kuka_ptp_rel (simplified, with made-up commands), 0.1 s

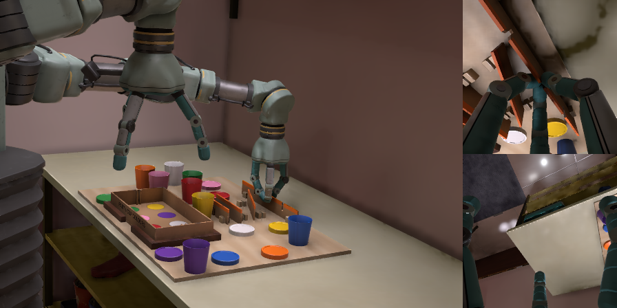R joints 113 4 -87 84 -108 119 132, 449 57 311, 0 0 -100, 0 100 0, 142, tips 0 -82 147, 71 41 147, -71 41 147. L joints 73 74 -83 39 -115 96 -11, 378 745 43, 0 0 -100, 60 80 0, 0, tips 0 10 146, 5 -3 146, -6 -3 145. Torso joints 360. Base. Camera 1019 -914 598, -40 88 -25, 90 42 6

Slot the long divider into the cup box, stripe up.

L: GRIP(15.8)
